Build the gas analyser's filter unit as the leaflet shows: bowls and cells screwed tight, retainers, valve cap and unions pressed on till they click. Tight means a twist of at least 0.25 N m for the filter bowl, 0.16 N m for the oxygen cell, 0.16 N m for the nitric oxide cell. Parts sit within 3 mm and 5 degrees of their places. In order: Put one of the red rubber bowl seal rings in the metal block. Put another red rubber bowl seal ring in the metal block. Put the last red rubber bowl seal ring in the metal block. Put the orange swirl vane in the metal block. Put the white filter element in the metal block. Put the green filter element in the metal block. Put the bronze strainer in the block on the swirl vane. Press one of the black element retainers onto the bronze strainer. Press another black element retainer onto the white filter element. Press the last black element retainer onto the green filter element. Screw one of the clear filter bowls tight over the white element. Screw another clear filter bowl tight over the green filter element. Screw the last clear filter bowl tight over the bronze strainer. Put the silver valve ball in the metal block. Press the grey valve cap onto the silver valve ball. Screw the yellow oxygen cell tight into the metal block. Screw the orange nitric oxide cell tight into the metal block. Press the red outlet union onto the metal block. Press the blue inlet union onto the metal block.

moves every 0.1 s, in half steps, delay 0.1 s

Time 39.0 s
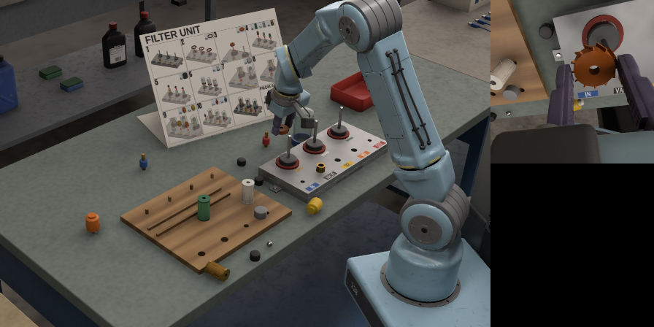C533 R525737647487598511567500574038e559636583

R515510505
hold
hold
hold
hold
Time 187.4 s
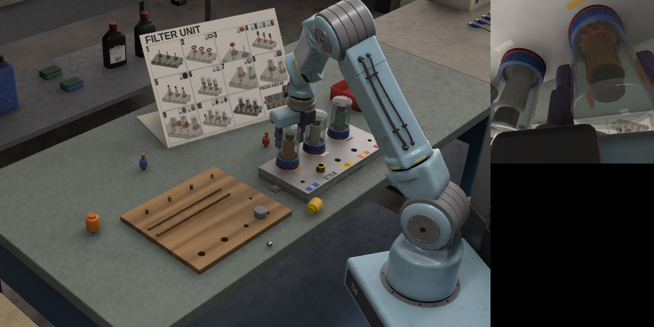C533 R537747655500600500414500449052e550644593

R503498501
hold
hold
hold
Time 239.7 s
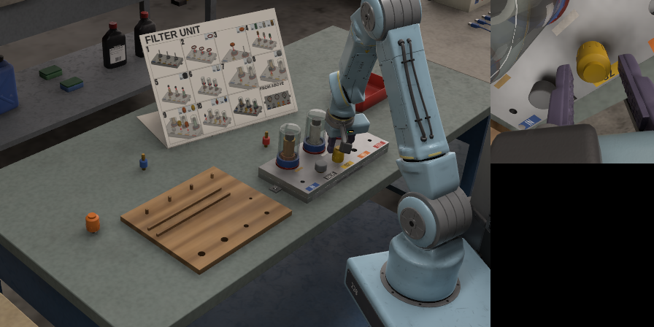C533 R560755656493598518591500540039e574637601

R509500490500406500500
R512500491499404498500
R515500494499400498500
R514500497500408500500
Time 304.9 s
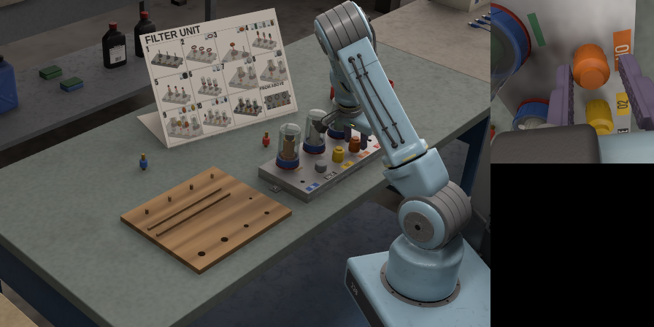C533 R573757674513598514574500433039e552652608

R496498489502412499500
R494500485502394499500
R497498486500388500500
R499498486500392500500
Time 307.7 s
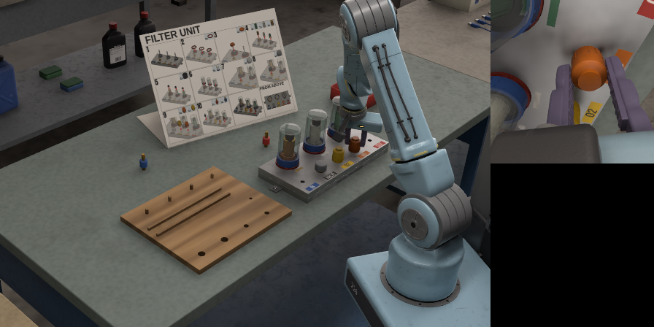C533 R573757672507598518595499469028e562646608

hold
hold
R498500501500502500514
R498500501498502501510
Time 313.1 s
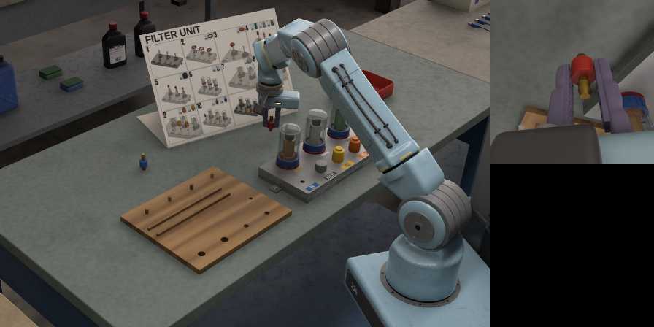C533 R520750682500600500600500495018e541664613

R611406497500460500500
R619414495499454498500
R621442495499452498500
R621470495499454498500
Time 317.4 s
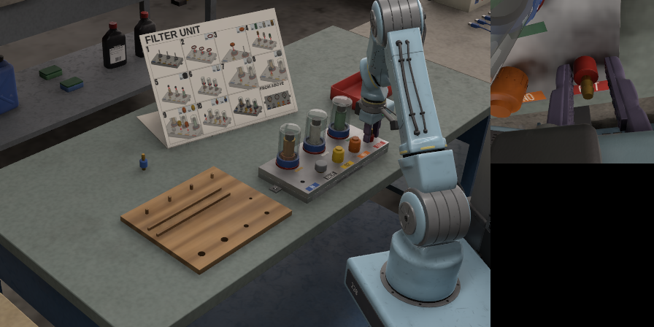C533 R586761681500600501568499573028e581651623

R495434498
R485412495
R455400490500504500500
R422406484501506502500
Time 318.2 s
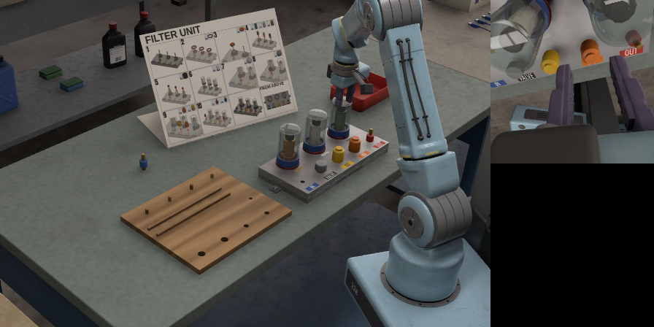C533 R560733676498600504573499568032e574640605

R375500473501510504500
R376502474503510503500
R377500474503510503500
R377500474503510503500
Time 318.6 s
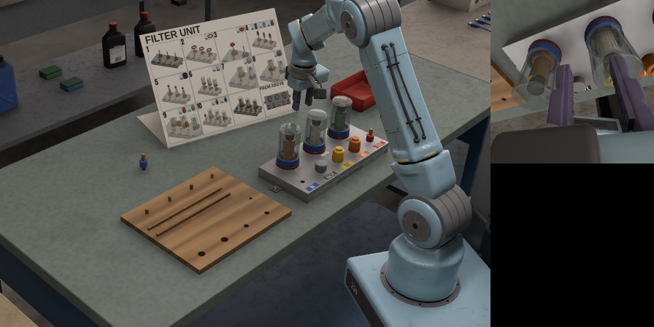C533 R533732669496600506579499562032e563641600

R376502474503508503500
R376500474503508503500
R376500474503510503500
R376500474503510503500
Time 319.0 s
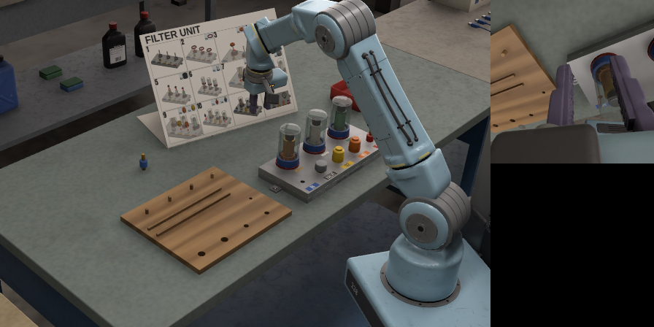C533 R506732663495600508583499556032e550646596

R376500474503510503500
R378500476503510503500
R378502476503510503500
R376508474503510503500
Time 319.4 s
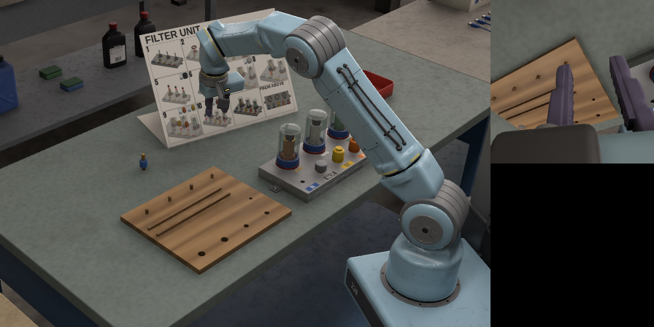C533 R479732656494599511587499549032e536655593

R378532476503510503500
R378560476504510505500
R386580479503510503500
R397584481503508503500
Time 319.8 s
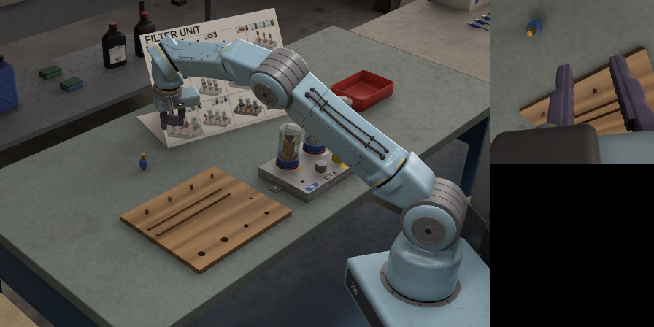C533 R453742650494599514590500543032e521672592

R428568488
R458544491501502502500
R484520498501502502500
hold
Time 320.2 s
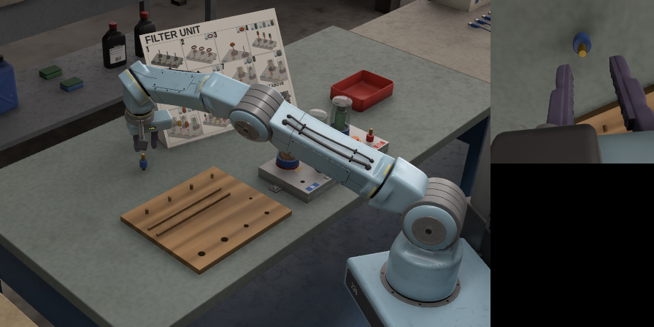C533 R439754647494599516592499540032e511693594

hold
hold
R498508505
R497520508
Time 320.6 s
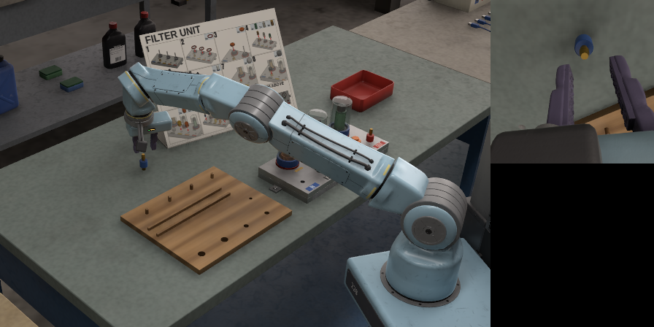C533 R439755647493598516592500539032e511694594

R499540507
R499550503
R503544501
R504530500
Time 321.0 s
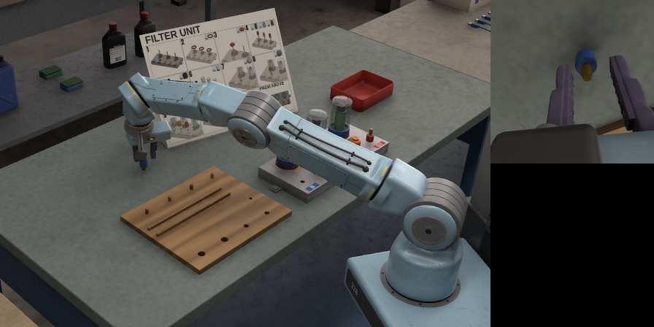C533 R439763648493598516592500539032e510698595

R503510501
hold
R500500500500500500479
R500500500
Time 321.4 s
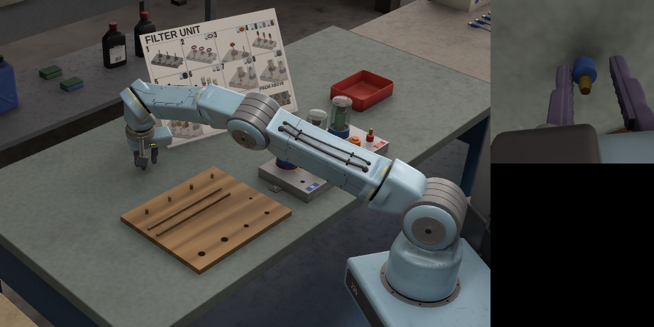C533 R439766648493598516592500539032e509699595

hold
hold
hold
hold
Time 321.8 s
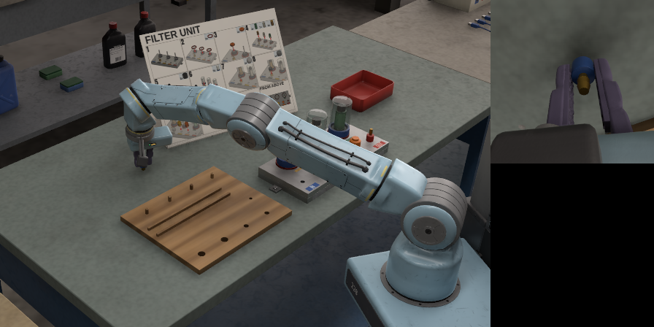C533 R439766648493598516592500539018e509699595

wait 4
R502484499
R508466499500502500500
R528448495500506500500
R550444491500510500500
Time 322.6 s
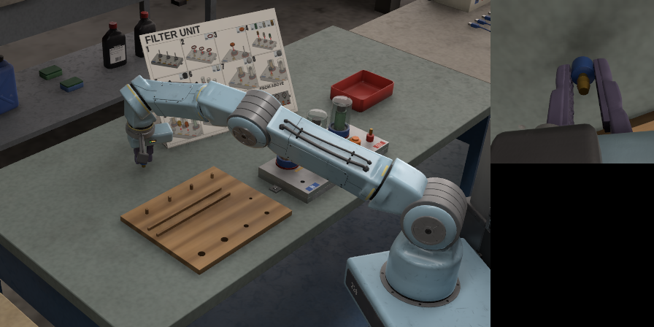C533 R440762648493598516592500539018e510696595

R571460484500512500500e526402457
R581486482499514498500
R588500484499516498500
R601500483500518500500
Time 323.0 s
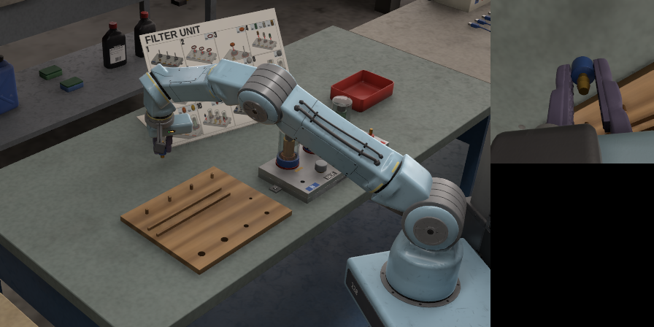C533 R454754646494598517595500531018e516677587

R610500479500520500500
R618500477499522498500
R622502477497522499500
R620502478499522498500
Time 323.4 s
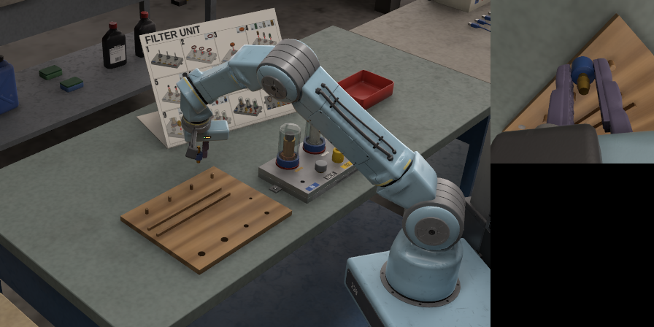C533 R477754642497598518599501516018e525660580

R621502479499522498500
R622500477499522498500
R625500478499522498500
R621502479499522498500
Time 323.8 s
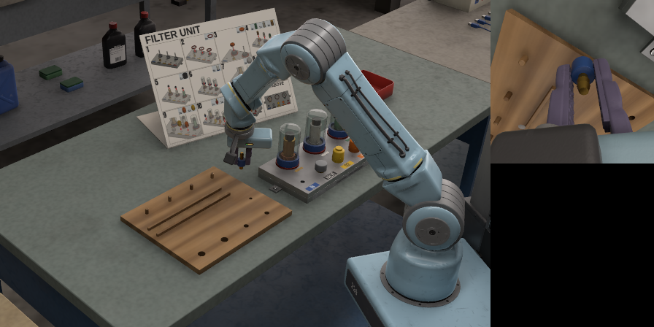C533 R504754638500598518600500499018e536649577

R619502480500524500500
R611500481500522500500
R592502482499516498500
R556508490499510498500
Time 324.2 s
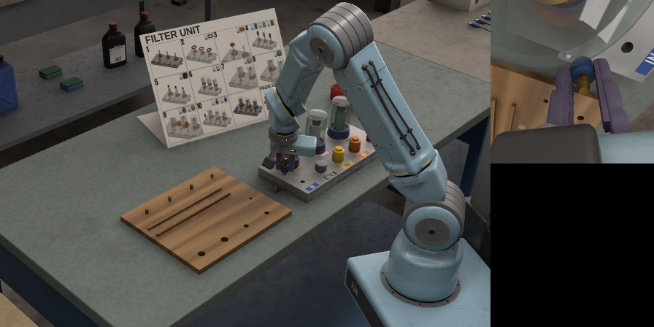C533 R530754634502598518598501483018e547640576

R526510496
R510508498500502500500
R502502499
hold
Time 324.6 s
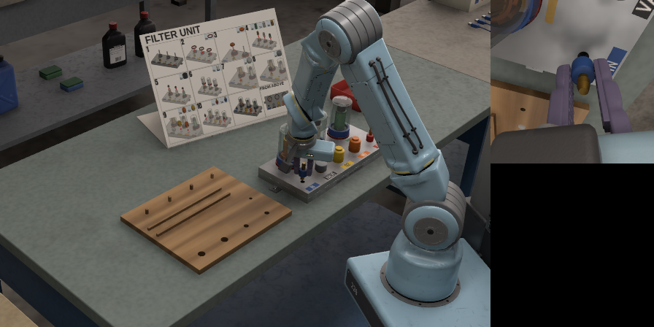C533 R538756633504598517597500478018e550639578

hold
R500504500
R500508500
R501510502
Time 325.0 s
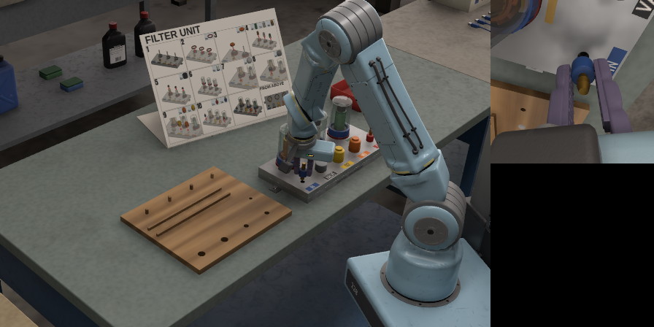C533 R538756633504598517597500478018e550639578

R501510502
R500514500
R499518498
R500520500
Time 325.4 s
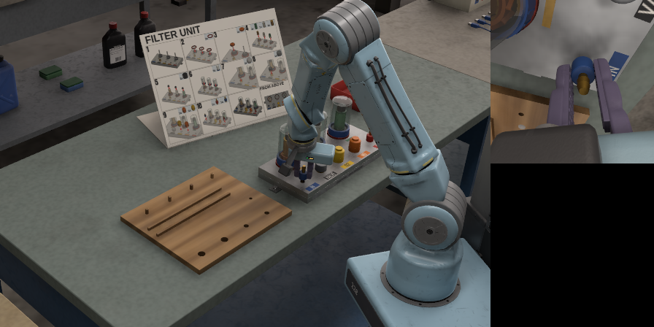C533 R538758633504598517597500478018e549640579

R500516500
R500512500
R498512501500500500500
R498508501
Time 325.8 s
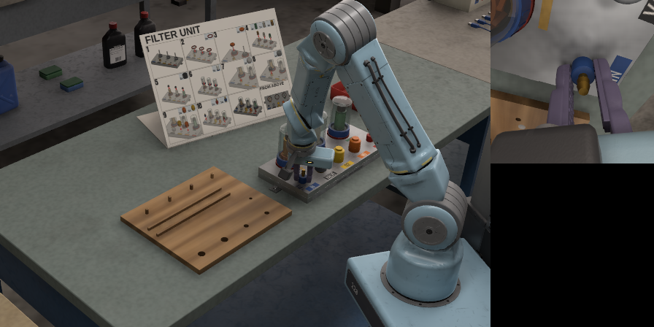C533 R538760633504598517597500478018e547641581

R498504501
R500502500
hold
hold
R498502501500500500514
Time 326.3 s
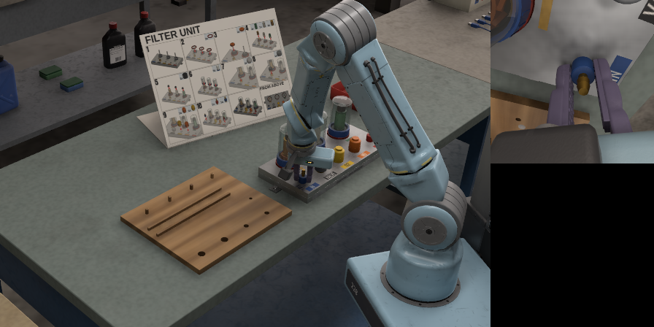C533 R538760633504598517597500477018e548641580

R496500501500500500510
hold
hold
R500500500
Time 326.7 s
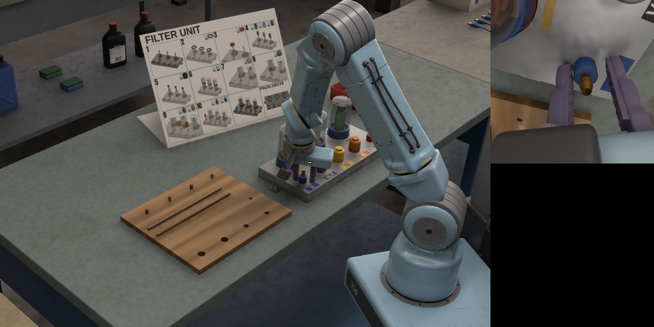C533 R538760633504598517597500477028e547641580

hold
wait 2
R500484500
R502464499500500500540
R503434497500496500540
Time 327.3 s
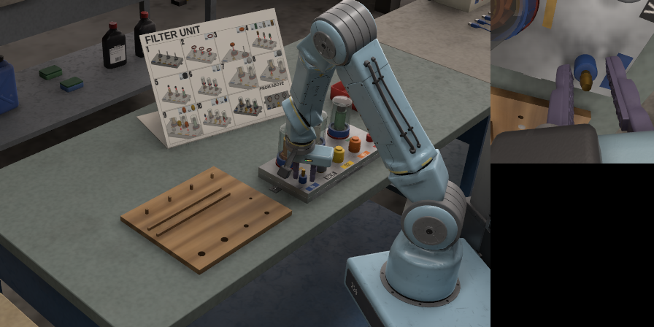C533 R538758633504598517597500477029e548641580

R504410494496488500540
R515398483490468502530
R527400472486448501500
R536404466482436499500
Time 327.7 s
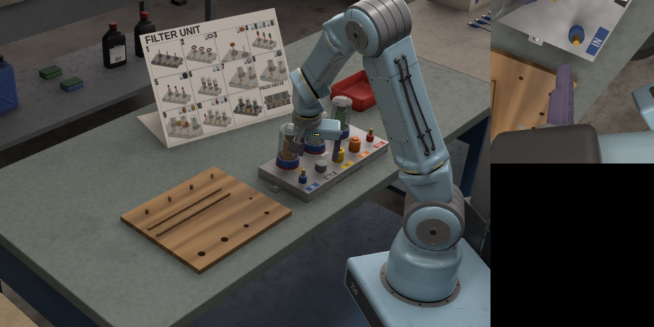C533 R540739630501599513600500494072e561632571

R535412464481432497500
R526446472486450497500
R515476483490470497500
hold
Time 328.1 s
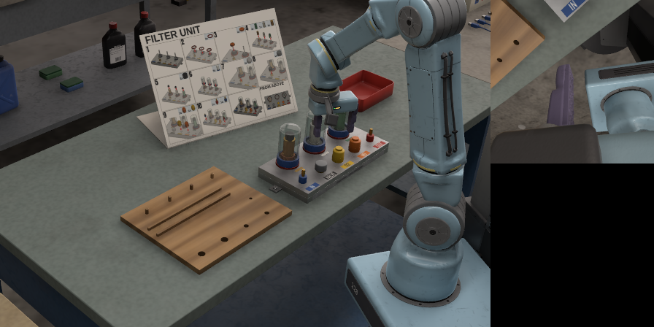C533 R546723624499600502594500535072e582625566

hold
hold
hold
hold
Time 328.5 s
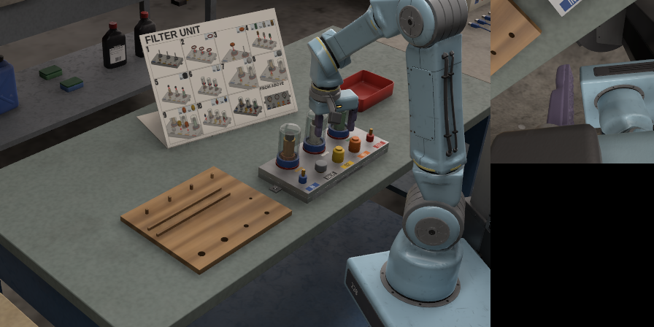C533 R547723623500600500593500538072e583625566

hold
hold
hold
hold
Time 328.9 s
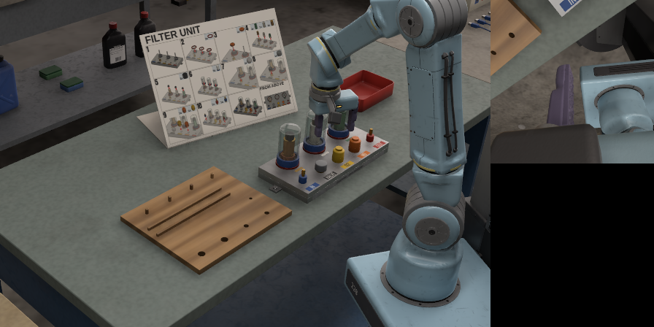C533 R547723624500600500593500538072e583625566

done
